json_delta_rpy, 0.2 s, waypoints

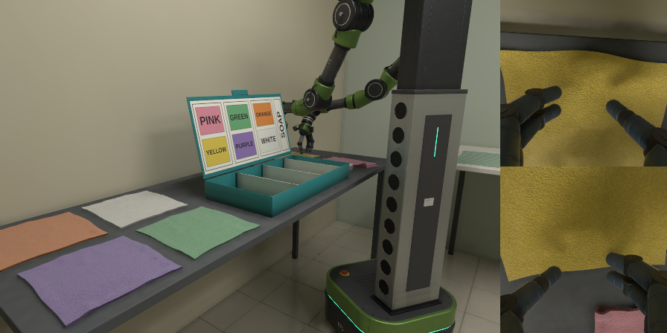R 487 207 53, 1 -1 -100, 52 -85 2, 51, tips 0 -34 145, 12 33 146, -12 33 146. L 633 298 53, 3 4 -100, 53 -85 -2, 51, tips 0 35 145, 12 -33 147, -12 -33 146. Base. Camera -1161 1046 399, 93 -29 -23, -30 -95 0

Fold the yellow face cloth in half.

{"right": {"position": {"x": 1.0, "y": 0.3, "z": -3.2}, "thumb": {"thumb_x": 0.0, "thumb_y": 0.3, "thumb_z": 0.0}, "index": {"index_x": 0.0, "index_y": 0.6, "index_z": -0.1}, "middle": {"middle_x": 0.0, "middle_y": 0.6, "middle_z": -0.1}}, "left": {"position": {"x": 0.6, "y": 0.3, "z": -2.9}, "thumb": {"thumb_x": 0.0, "thumb_y": 0.3, "thumb_z": 0.2}, "index": {"index_x": 0.0, "index_y": -0.7, "index_z": 0.1}, "middle": {"middle_x": 0.0, "middle_y": -0.5, "middle_z": 0.1}}}
